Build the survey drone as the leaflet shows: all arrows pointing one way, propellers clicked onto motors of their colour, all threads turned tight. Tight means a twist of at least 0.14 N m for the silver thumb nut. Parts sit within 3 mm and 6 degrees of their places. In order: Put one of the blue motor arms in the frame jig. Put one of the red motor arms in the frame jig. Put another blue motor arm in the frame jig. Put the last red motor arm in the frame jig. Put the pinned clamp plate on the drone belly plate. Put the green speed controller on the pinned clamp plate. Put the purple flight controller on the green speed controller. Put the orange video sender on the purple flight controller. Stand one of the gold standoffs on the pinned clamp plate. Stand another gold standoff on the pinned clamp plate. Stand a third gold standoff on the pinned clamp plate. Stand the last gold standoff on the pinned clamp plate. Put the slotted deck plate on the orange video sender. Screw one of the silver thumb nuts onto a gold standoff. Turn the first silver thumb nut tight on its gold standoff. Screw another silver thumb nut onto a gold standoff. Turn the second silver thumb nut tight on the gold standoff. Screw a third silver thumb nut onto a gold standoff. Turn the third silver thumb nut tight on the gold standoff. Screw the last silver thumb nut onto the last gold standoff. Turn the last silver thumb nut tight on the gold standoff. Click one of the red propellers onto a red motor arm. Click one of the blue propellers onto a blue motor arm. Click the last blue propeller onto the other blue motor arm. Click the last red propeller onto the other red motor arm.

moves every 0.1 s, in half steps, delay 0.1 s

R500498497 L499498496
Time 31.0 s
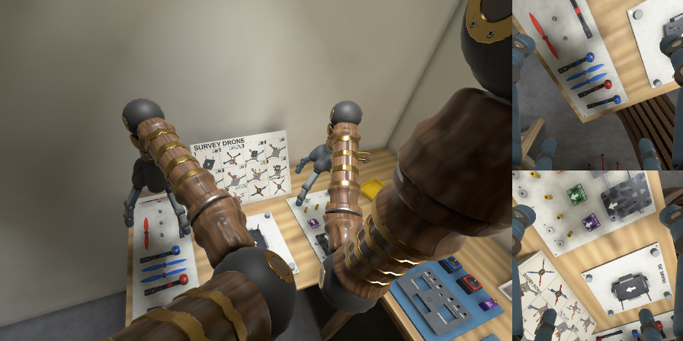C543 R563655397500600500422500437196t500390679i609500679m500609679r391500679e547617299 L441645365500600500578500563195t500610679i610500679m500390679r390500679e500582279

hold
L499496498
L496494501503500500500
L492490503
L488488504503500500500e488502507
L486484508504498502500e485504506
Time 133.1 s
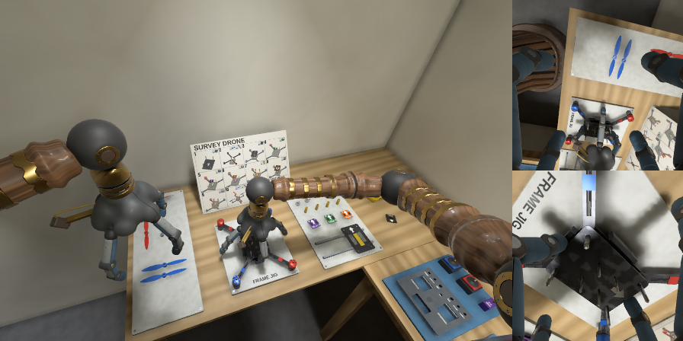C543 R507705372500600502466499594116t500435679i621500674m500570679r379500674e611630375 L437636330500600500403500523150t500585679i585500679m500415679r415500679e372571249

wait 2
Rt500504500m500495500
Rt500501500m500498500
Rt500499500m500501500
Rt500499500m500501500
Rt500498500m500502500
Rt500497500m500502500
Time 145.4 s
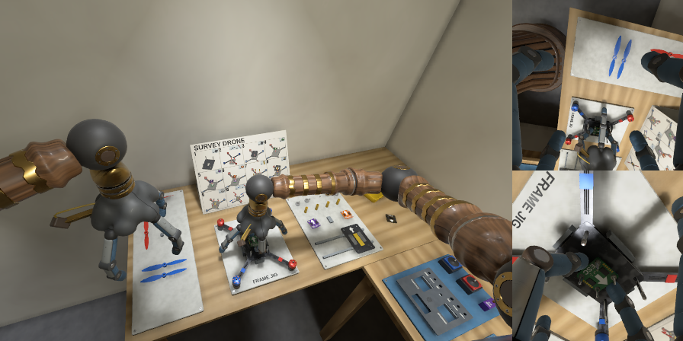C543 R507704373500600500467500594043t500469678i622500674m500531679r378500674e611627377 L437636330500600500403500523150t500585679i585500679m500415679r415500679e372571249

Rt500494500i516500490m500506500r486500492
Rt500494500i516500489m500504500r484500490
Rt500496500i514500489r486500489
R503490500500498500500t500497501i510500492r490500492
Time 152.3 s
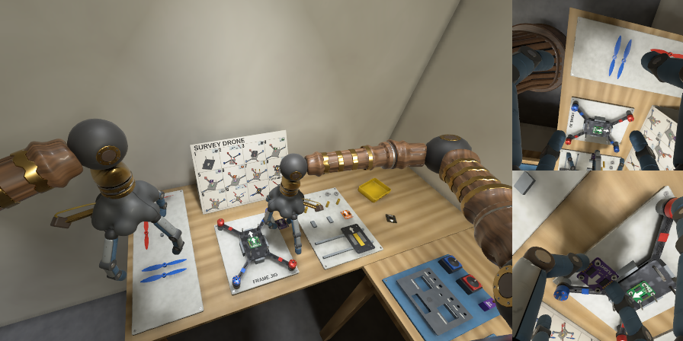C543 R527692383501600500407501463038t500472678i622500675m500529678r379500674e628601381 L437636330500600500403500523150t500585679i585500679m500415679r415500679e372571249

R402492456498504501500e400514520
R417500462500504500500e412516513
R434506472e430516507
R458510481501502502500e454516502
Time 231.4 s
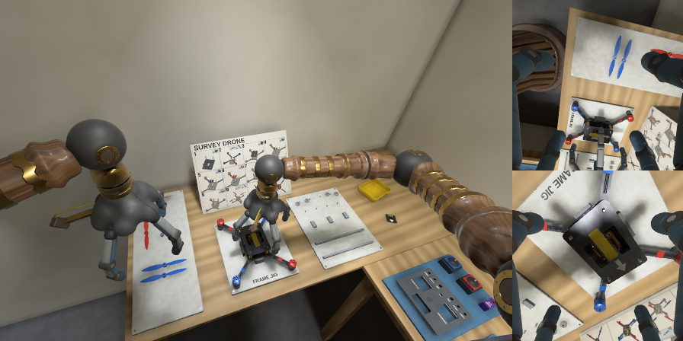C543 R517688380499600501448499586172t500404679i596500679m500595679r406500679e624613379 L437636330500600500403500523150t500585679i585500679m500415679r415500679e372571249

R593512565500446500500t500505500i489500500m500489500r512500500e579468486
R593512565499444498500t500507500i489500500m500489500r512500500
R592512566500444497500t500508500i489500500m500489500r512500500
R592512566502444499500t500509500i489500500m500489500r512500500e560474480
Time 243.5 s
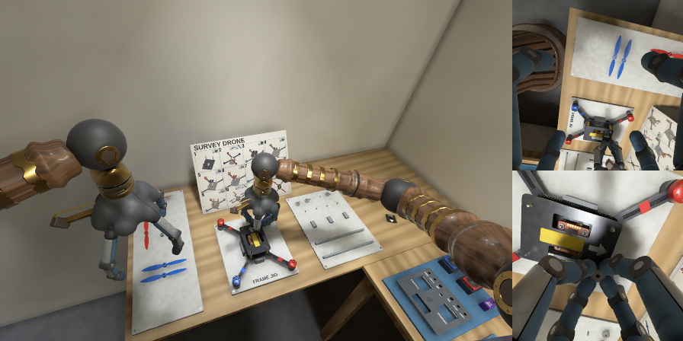C543 R510694387500600499534501594014t500483679i517500679m500517679r483500679e612639370 L437636330500600500403500523150t500585679i585500679m500415679r415500679e372571249

R502502499502602499500
R502502499500602500500e480546470
R502502499500596500500t500506497i491501495m499491495r509499495
R502502499502560499500t500502499i497500499m500497499r503500499
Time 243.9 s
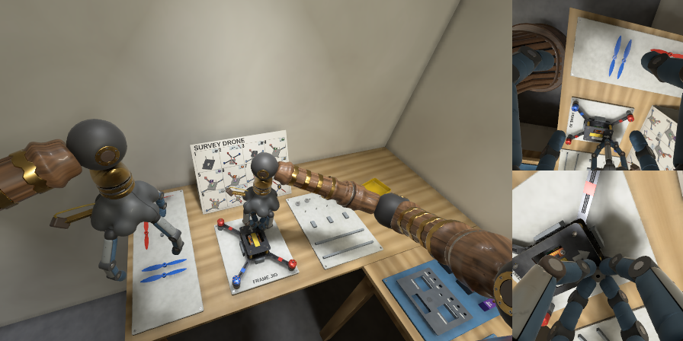C543 R510694387500600499591500543014t500483679i517500679m500517679r483500679e609649363 L437636330500600500403500523150t500585679i585500679m500415679r415500679e372571249

Rt500499500i501500500m500501500r499500500
Rt500499500i501500500m500501500r499500500
Rt500498500i502500500m500502500r498500500
Rt500498500i502500500m500502500r498500500
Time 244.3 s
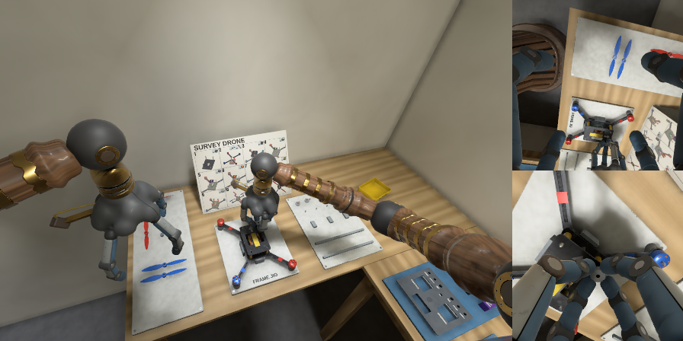C543 R510695387500600500597500526018t500482679i519500679m501519679r482500679e608650362 L437636330500600500403500523150t500585679i585500679m500415679r415500679e372571249

Rt500494500i506500500m500506500r494500500
Rt500492500r494500500
Rt500492500
Ri502500500
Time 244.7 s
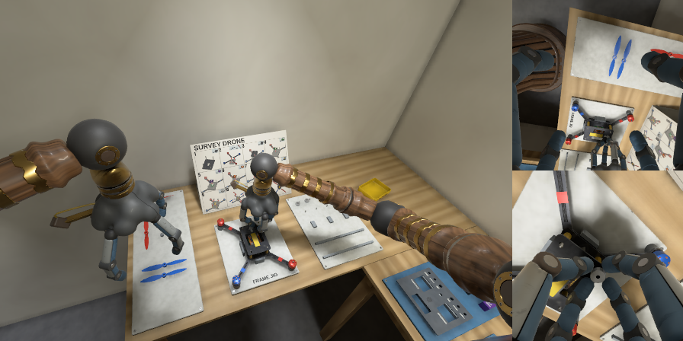C543 R510695387500600500596500526029t500475679i524500679m501524679r477500679e608650362 L437636330500600500403500523150t500585679i585500679m500415679r415500679e372571249

Rt500501500
R503502498
R503506498
hold
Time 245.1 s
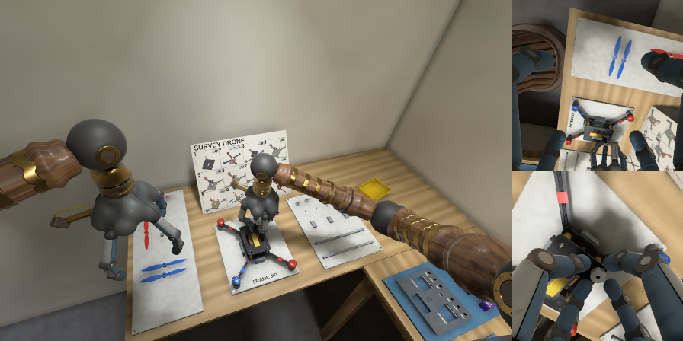C543 R510695387500600500596500527031t500475679i525500679m501525679r476501679e608650362 L437636330500600500403500523150t500585679i585500679m500415679r415500679e372571249

Rr499499500
hold
hold
R503498500500456500500t500499501r499499501e508472521
R503492500500412500500
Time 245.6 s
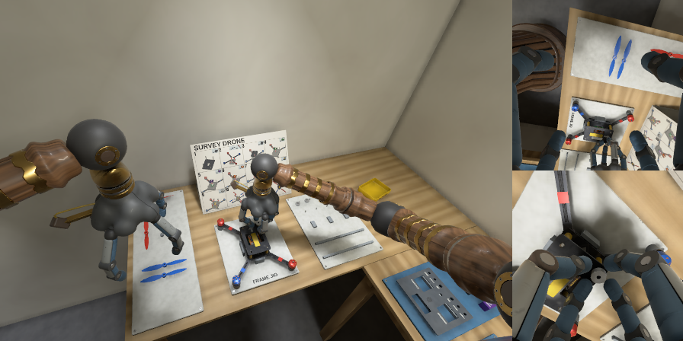C543 R510695387500600500595500531029t500476678i525500679m501525679r476500678e609648363 L437636330500600500403500523150t500585679i585500679m500415679r415500679e372571249

R504492499500398500500e515448536
R503494498500398500500e514448535
R503496498500398500500
R503498498498398501500e508452527
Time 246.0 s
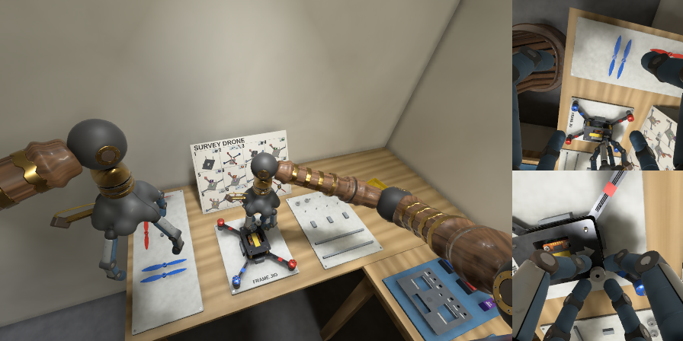C543 R510694387500600501546499589031t500475679i525500679m501525679r475500679e612637371 L437636330500600500403500523150t500585679i585500679m500415679r415500679e372571249

R503498498498400501500
R503498500500400500500e504454525
R502500499500400500500
R502498499498400501500e500456520
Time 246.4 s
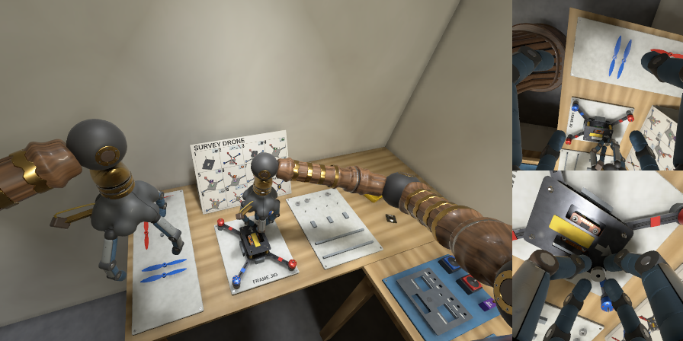C543 R510694387500600501470499596031t500475679i525500679m501525679r475500679e614627376 L437636330500600500403500523150t500585679i585500679m500415679r415500679e372571249

R503498498498402501500
R503498500500404500500
R503498498500404500500e495462516
R502498499500404500500
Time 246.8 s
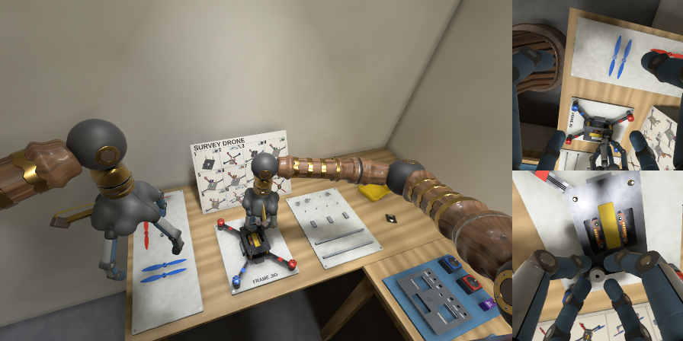C543 R510694387500600500413500549031t500475679i525500679m501525679r475500679e614618379 L437636330500600500403500523150t500585679i585500679m500415679r415500679e372571249

R502498499500404500500
R502498499500404500500e495464514
R504498499500404500500
R504498499500406500500
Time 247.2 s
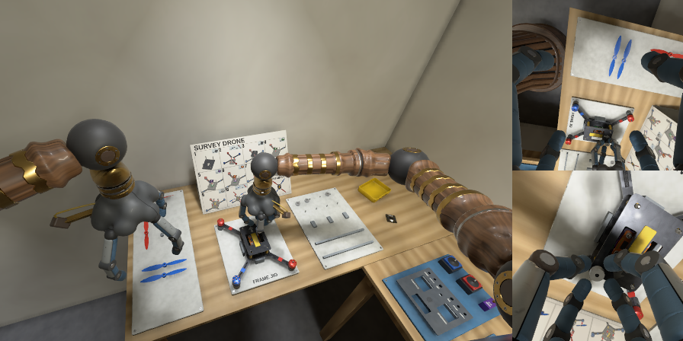C543 R510694387500600500403500478031t500475679i525500679m501525679r475500679e614611382 L437636330500600500403500523150t500585679i585500679m500415679r415500679e372571249

R503498498500406500500e493466510
R502498499500404500500
R502498499500404500500
R503498498500404500500e492478506
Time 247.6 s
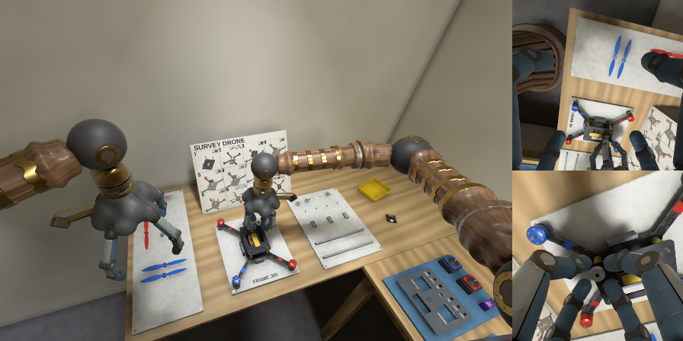C543 R510694387500600500443500418031t500475679i525500679m501525679r475500679e613604384 L437636330500600500403500523150t500585679i585500679m500415679r415500679e372571249

R503498500500404500500
R502498499498404501500e492476506
R503498498498404501500
R504498499500404500500e494478505
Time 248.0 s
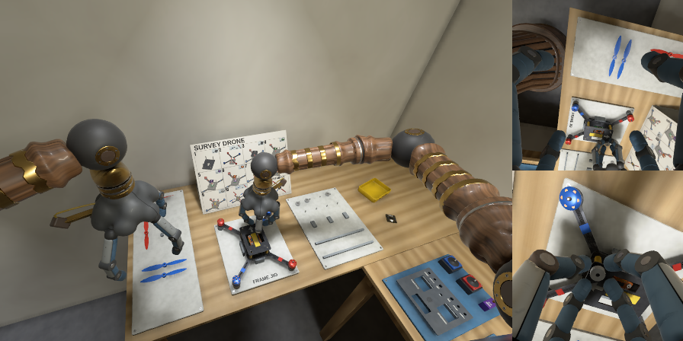C543 R510694387500600500513500401031t500475679i525500679m501525679r475500679e612598385 L437636330500600500403500523150t500585679i585500679m500415679r415500679e372571249

R502500499500406500500
R503500500500406500500e491478504
R503500498501404502500
R502498499501406502500
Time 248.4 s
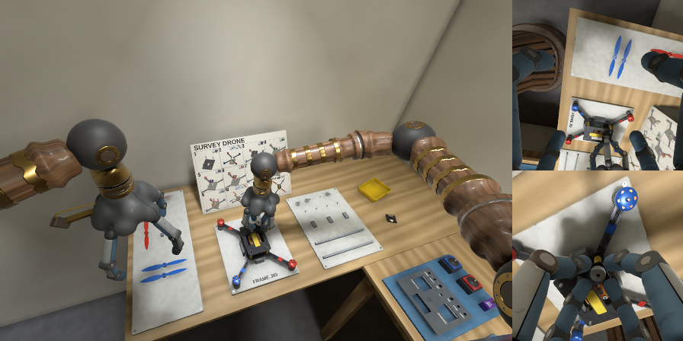C543 R510694387500600500576500435031t500475679i525500679m501525679r475500679e610593386 L437636330500600500403500523150t500585679i585500679m500415679r415500679e372571249

R503500498500438500500e490488503
R503500498500476500500
hold
hold
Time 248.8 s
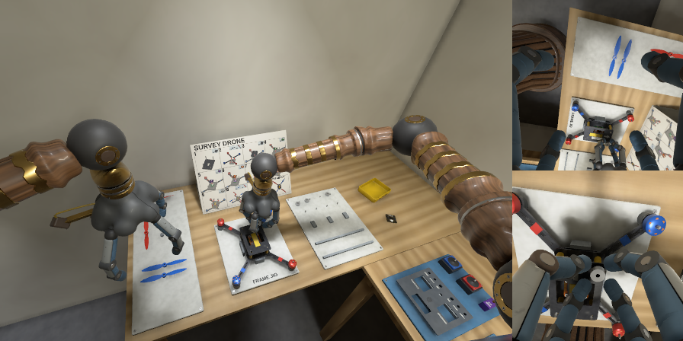C543 R510695387500600500595500468031t500475679i525500679m501525679r475500679e610591387 L437636330500600500403500523150t500585679i585500679m500415679r415500679e372571249

R503498500500500500500t500505500i495500500m499494500r505500500
R503498500500496500500t500506500i494500500r506500500
R502498499500498500500t500506499m500494499r506500499
R502498499500502500500t500506499i494500499m500493499r507500499
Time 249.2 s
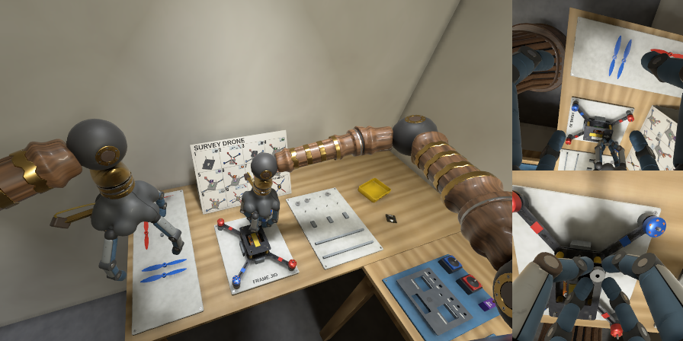C543 R510694387500600500595500469020t500480679i520500679m500520679r480500679e610591387 L437636330500600500403500523150t500585679i585500679m500415679r415500679e372571249

Rt500506500i494500500m500494500r506500500
R503498500500510500500t500500499i499500500m500499500
R504500499500544500500t500502498i495500497m500495497r504500498
R504502499500578500500t500505496i491500494m500490494r508500494e503518498
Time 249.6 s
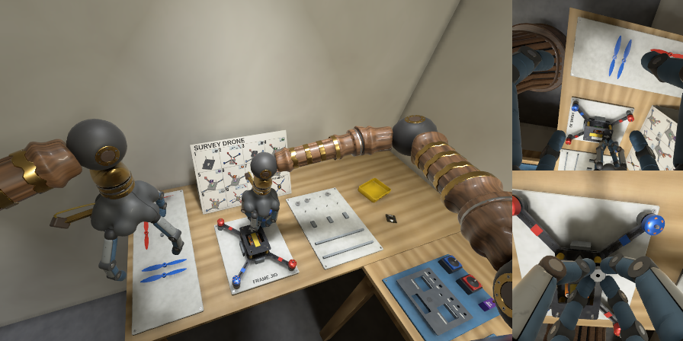C543 R510694387501600500589500455017t500482679i518499680m500518680r482500680e610593387 L437636330500600500403500523150t500585679i585500679m500415679r415500679e372571249

R502502499501592502500t500509495i487501492m500487492r512500491
R502500499501596502500t500508496i489501494r512499493
R504498499500596500500m499489494e502524496
R504498499500596500500r511498494
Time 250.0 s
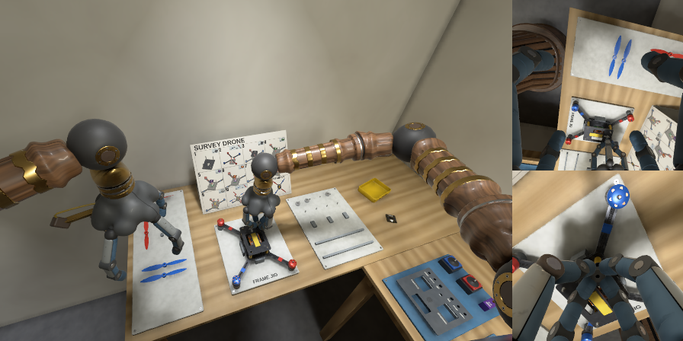C543 R510695387500600500537500407015t500483678i517499678m501517678r483501678e612597386 L437636330500600500403500523150t500585679i585500679m500415679r415500679e372571249

R502498499500596500500e499524496
R502498499500596500500
R502500499500596500500
R502498499500596500500e501526494
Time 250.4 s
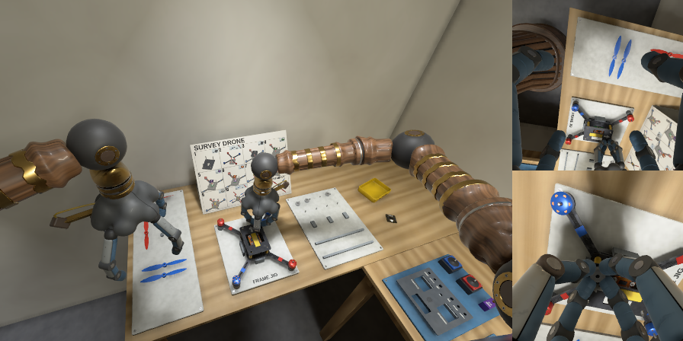C543 R510695387500600500465500406015t500483678i517499678m501517678r483500678e613604384 L437636330500600500403500523150t500585679i585500679m500415679r415500679e372571249

R502498499500596500500
R502500499500596500500
R503498498500596500500e501528492
R503498498500596500500
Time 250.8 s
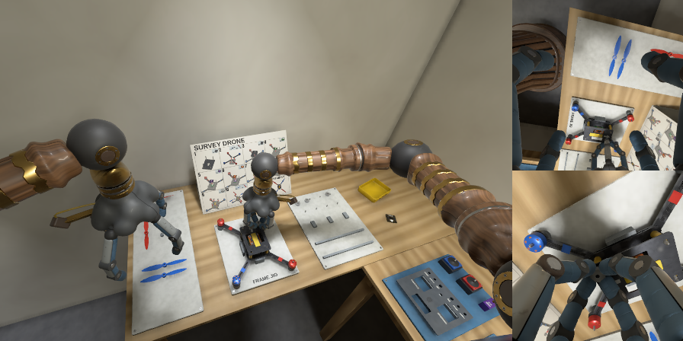C543 R510695387500600500411500455015t500483678i517499678m501517679r483500678e614609383 L437636330500600500403500523150t500585679i585500679m500415679r415500679e372571249

R502500499502596499500
R502498499500596500500i489502494m498489494r511497494e500532490
R503498498500594500500
R503500498500596500500
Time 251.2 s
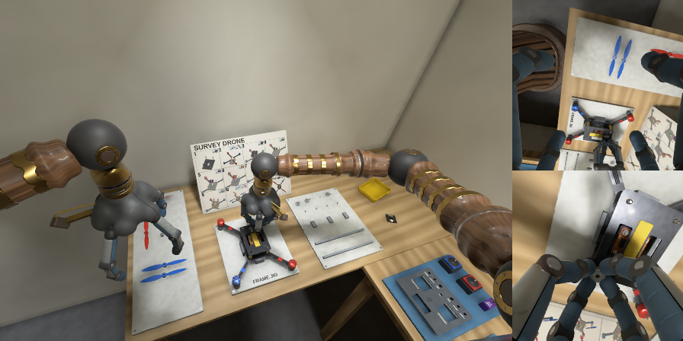C543 R510695387500600500403500526015t500483678i517500678m500517678r483500678e614617380 L437636330500600500403500523150t500585679i585500679m500415679r415500679e372571249

R502500499500596500500e498536487
R502498499500596500500
R502500499502598499500
R502500499502600499500e494540482
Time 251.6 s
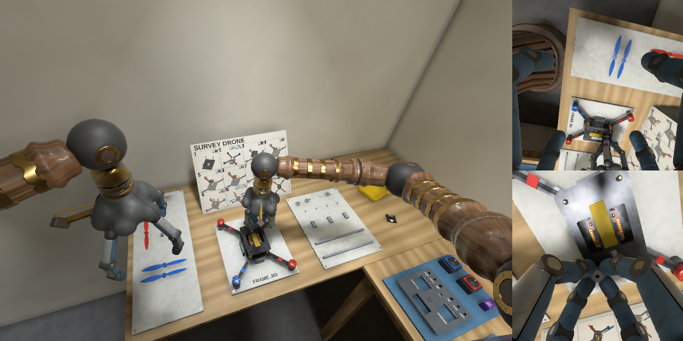C543 R510695387500600500447501585015t500483678i517500678m500517678r483499678e614626376 L437636330500600500403500523150t500585679i585500679m500415679r415500679e372571249

R503498498501600502500
R503500498501600502500i490501495e494542479
R502500499500600500500
R502500499500600500500e486542478
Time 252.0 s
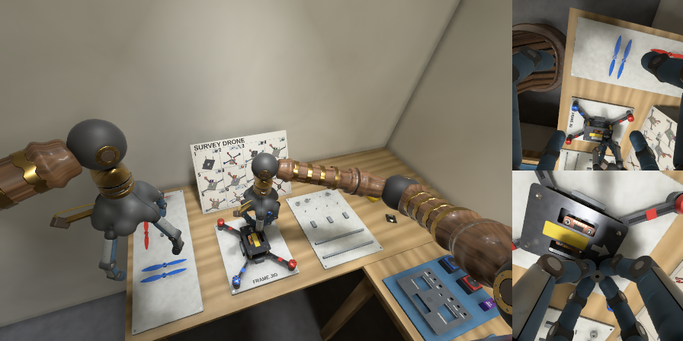C543 R510695387500600500521500598015t500483678i517500678m499517678r483499678e613635372 L437636330500600500403500523150t500585679i585500679m500415679r415500679e372571249

R503500498502600499500
R503500498502600499500e485544474
R502500499500602500500
R502498499500602500500t500506497i492500496m500491495r510499495e480544470
